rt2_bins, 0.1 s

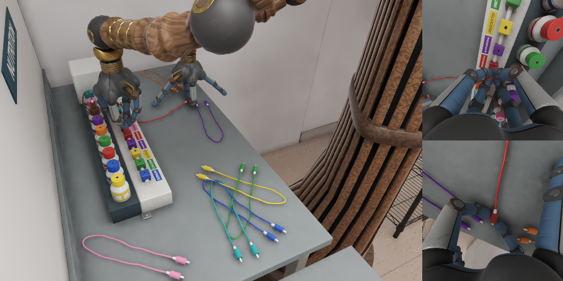R 572 -77 860, 0 0 -100, 50 -86 0, 21, tips 0 -21 162, 143 0 160, 0 20 163, -146 0 157. L 675 259 974, -2 -1 -100, -16 99 -1, 1, tips 0 12 179, 9 -2 179, -1 -8 179, -9 -1 179. Base. Camera 219 988 1562, 19 -75 -63, -97 -24 1

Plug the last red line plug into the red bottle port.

0 128 128 128 128 128 128 238 128 129 128 128 128 128 128 126 128 128 128 128 128 128 128 128 128 128 255 128 128 128 128 128 128 128 128 128 128 128 128 128 128 128
